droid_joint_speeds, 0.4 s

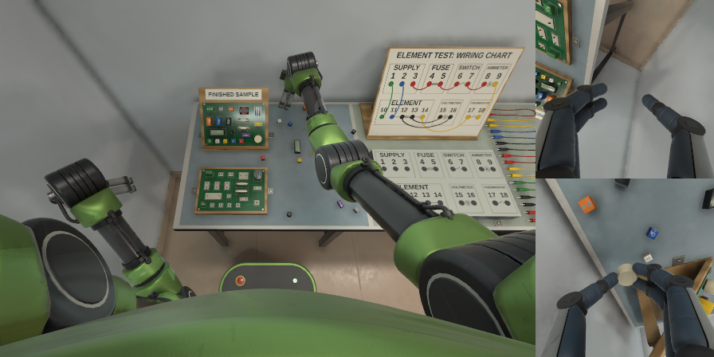R joints -11 42 50 -6 -52 -151, 764 -65 32, 1 21 -98, -98 19 3, 17, tips 0 -16 144, 12 19 146, -12 17 146. L joints 34 -13 142 -25 -101 -106, 355 419 128, 42 -3 -91, -33 93 -18, 48, tips 0 33 145, 12 -32 147, -12 -32 147. Torso joints 590. Base. Head 0 65. Camera 94 1 774, 42 0 -91, 0 -100 0

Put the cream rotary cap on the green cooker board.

[-0.01, 0.00, -0.04, -0.03, 0.04, 0.04, 0.99, 0.000, -0.002, 0.003, 0.000, -0.003, 0.000, 0.000, 0.000, 0.000, 0.00, -0.03, -0.03, 0.01, 0.05, 0.02, 0.62, 0.000, 0.000, 0.000, 0.000, 0.000, 0.000, 0.000, 0.000, 0.000, 0.039, 0.000, 0.000, 0.000, 0.00, 0.00]
